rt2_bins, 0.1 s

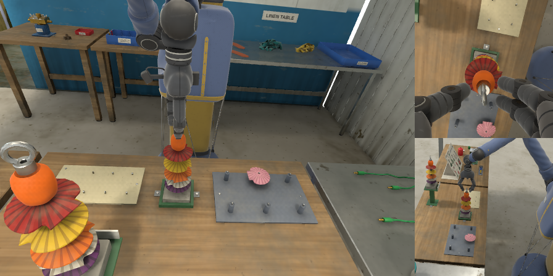R 826 -45 295, -1 0 -100, -99 -13 1, 38, tips 0 -31 177, 15 29 178, -15 29 178. Base. Camera 1361 -14 655, -80 8 -60, 4 100 9

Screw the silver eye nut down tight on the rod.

0 128 128 128 128 128 128 200 128 133 128 128 124 128 128 125 128 128 128 128
